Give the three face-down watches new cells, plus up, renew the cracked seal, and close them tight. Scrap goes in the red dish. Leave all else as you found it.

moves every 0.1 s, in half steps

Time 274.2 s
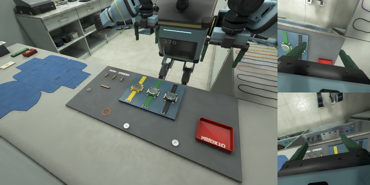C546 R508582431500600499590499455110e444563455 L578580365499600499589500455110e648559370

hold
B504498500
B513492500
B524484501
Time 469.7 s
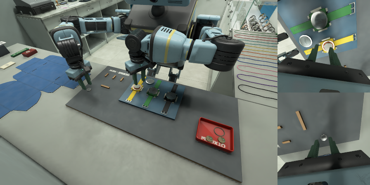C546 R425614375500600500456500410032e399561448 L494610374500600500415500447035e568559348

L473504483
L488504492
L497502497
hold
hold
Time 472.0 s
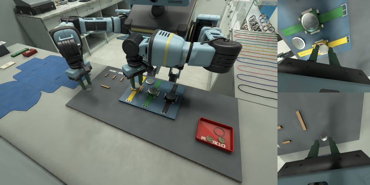C546 R425614375501600500456500410032e399561448 L492611368499600500415499447031e568560347

L512500412
L511520425
L506534449
L500532476
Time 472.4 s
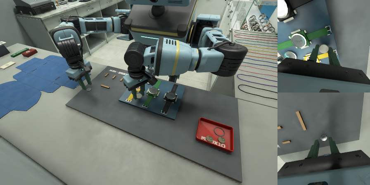C546 R425614375501600500456500410032e399561448 L494614353499600501415500447031e572563346

L499522494
L500512500
L502506499500500500509
hold
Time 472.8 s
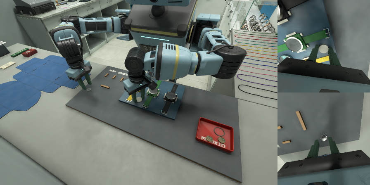C546 R425614375501600500456500410032e399561448 L494617352499600500415500447040e572565346

L500502500
hold
hold
hold
L500492500
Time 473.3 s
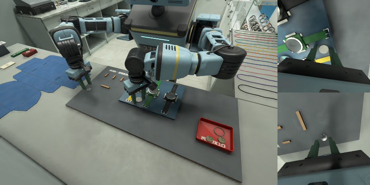C546 R425614375501600500456500410032e399561448 L494618352499600500415500447040e572565346

L499482503
L498472510
L498468520500500500491e497476503
L496472545e492476506
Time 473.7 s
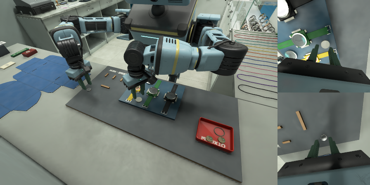C546 R425614375500600500456500410032e399561448 L494611355499600500415499447031e572562346

L492480567e485480506
L490492572
L491496565
L495504548
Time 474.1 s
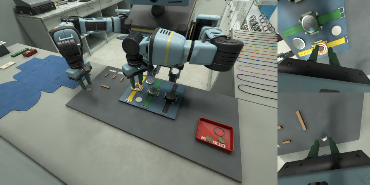C546 R425614375501600500456500410032e399561448 L492610370499600500415499447031e568559348

L496504532
L498504516
hold
hold
hold
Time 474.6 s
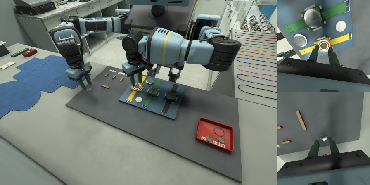C546 R425614375501600500456500410032e399561448 L492610373499600500415499447031e566559348

L500510500
L500520500
L500522500
L499516498
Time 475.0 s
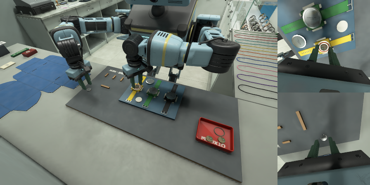C546 R425614375501600500456500410032e399561448 L492614373499600500415500447031e566561348

L500512500
L500508500
hold
L500504500500500500493
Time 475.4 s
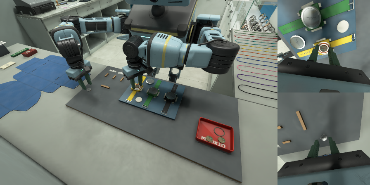C546 R425614375501600500456500410032e399561448 L492615373499600500415499447031e566561348

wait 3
L500504500500500500497
hold
L500504500500500500494
hold
hold
L500502500
L500498500
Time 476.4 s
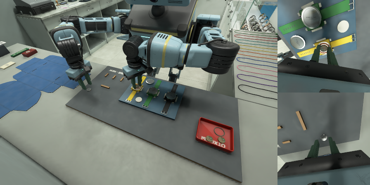C546 R425614375501600500456500410032e399561448 L492615373499600500415499447022e566561348

L500494500
L500492500
hold
L499498498
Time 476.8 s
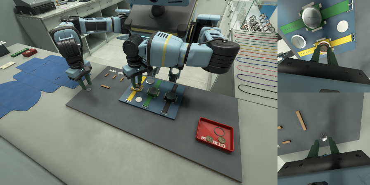C546 R425614375501600500456500410032e399561448 L492614373499600500415499447022e566561348

L502500495
L504500494
L503504497
L501506497500500500515
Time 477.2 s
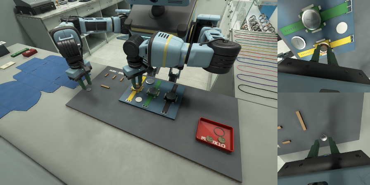C546 R425614375501600500456500410032e399561448 L492614372499600500415499447022e567561348

L500506500500500500503
L500506500
hold
hold
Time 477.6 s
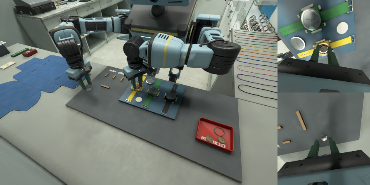C546 R425614375501600500456500410032e399561448 L492615372499600500415499447025e567562347

L500504500500500500494
hold
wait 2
L500500500
L500496500
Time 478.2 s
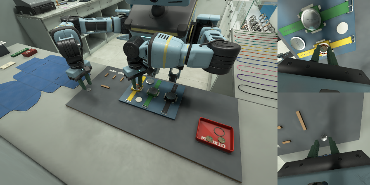C546 R425614375501600500456500410032e399561448 L492615372499600500415499447023e567562347

L500490500
L500484500
L504480494500504500500
L513480486500512500500
